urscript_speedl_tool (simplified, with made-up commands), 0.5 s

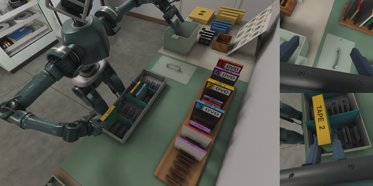R -239 753 400, 39 70 60, 84 0 -54, 21. L 217 599 997, 63 71 -30, -43 0 -90, 110. Base. Camera 892, -6 79 61, 100 7 0

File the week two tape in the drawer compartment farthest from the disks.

right: speedl(in_tool([-0.052, 0.000, 0.048, 0.00, 0.00, 0.00]), a=5)
right: rq_move(255)
left: speedl(in_tool([0.000, 0.000, 0.000, 0.00, 0.00, 0.00]), a=5)
left: rq_move(0)
set_base([0.000, 0.000, 0.000])
